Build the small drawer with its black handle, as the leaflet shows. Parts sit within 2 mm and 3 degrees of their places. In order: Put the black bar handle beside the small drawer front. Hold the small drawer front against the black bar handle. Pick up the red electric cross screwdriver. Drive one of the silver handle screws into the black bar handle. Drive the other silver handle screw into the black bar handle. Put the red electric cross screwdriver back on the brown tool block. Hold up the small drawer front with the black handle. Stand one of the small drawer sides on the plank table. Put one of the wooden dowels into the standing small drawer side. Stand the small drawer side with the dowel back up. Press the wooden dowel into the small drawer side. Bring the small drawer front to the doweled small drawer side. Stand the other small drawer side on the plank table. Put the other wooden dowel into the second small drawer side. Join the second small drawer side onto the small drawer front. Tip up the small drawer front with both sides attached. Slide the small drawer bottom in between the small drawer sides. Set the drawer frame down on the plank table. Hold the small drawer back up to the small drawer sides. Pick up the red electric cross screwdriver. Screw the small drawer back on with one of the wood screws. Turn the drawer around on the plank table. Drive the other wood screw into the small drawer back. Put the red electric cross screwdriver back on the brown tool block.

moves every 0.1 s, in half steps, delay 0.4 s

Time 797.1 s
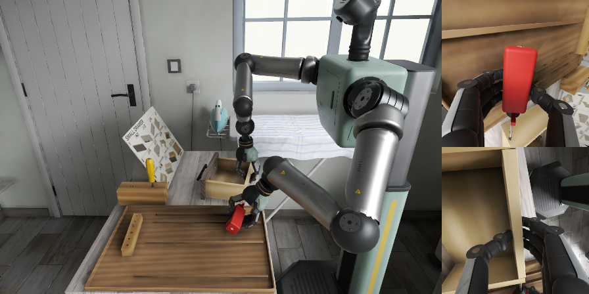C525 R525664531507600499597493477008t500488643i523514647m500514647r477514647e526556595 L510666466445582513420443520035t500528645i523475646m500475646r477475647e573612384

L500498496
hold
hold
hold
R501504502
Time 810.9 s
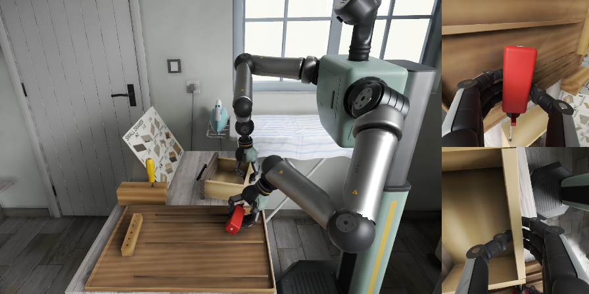C525 R524664531507600500597494477008t500488643i523514646m500514647r477514647e526557594 L509667467445583511420444519035t500528645i523475646m500475646r477474646e571614386

R492512491
L507494519
hold
hold
hold
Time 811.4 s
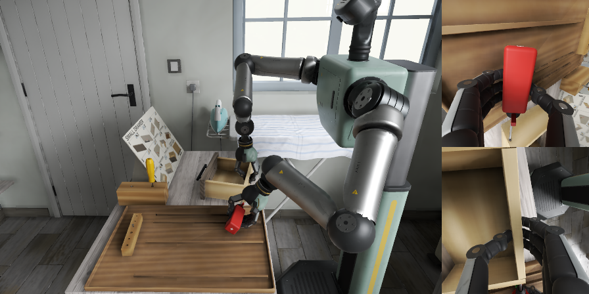C525 R524664531507600500597494477008t500488643i523514646m500514647r477514647e526557594 L509667467445582511420443519035t500528645i523475646m500475646r477474646e571614386

hold
hold
hold
hold
hold
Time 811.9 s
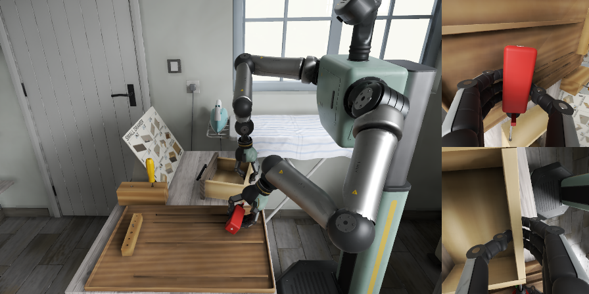C525 R524664531507600500597493477008t500488643i523514646m500514647r477514647e526557594 L509667467445583511420444519035t500528645i523475646m500475646r477475646e571614386

hold
hold
hold
L508494521
hold
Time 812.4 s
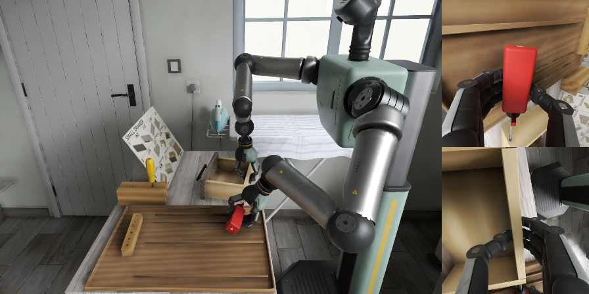C525 R524664531507600500597493477008t500488643i523514646m500514647r477515647e526557594 L509667467445583511420444519035t500528645i523475646m500475646r477474646e571614386

hold
hold
hold
hold
hold
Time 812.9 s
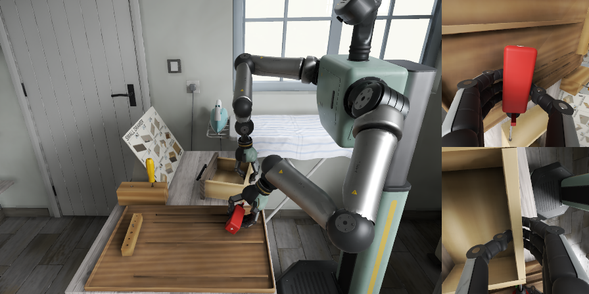C525 R524664531507600500597493477008t500489643i523514646m500514647r477515647e526557594 L509667467445583511420444519035t500528645i523475646m500475646r477475646e571614386

hold
hold
hold
hold
hold
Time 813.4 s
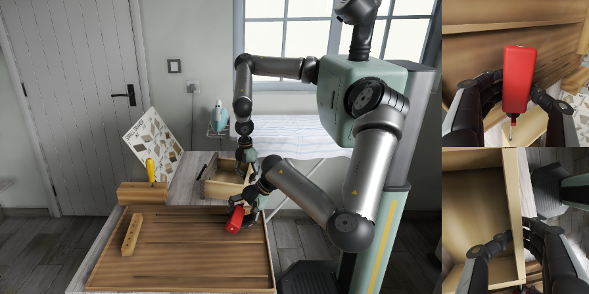C525 R524664531507600500597493477008t500489642i523514646m500514647r477515647e526557595 L509667467445583511420444519035t500528645i523475646m500475646r477475646e571614386

hold
hold
hold
hold
hold
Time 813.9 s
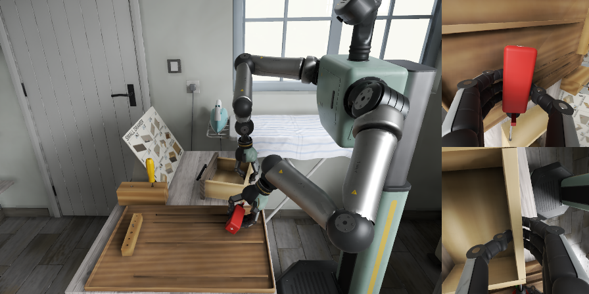C525 R524664531507600500597493477008t500489642i523514646m500514647r477515647e526557595 L510667467445583511420444519035t500528645i523475646m500475646r477475646e571614386

hold
hold
hold
hold
hold
